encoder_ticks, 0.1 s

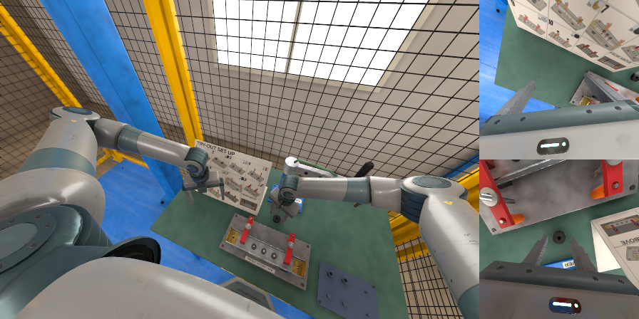R joints 73 14 -116 95 69 -63 -65, 506 -13 901, 0 1 -100, 42 91 1, 58. L joints 77 62 -111 131 63 -71 107, 406 308 1012, 0 0 -100, 52 -85 0, 128. Torso joints 939. Base. Camera 130 33 1667, 63 26 -73, 39 -92 0
2882,2203,734,3129,2832,1331,1312,58,2930,2750,790,3539,2770,1242,3261,128,939,0,0,2048

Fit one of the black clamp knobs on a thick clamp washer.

2872,2194,728,3112,2826,1334,1305,58,2930,2750,790,3538,2770,1242,3261,128,939,0,0,2048
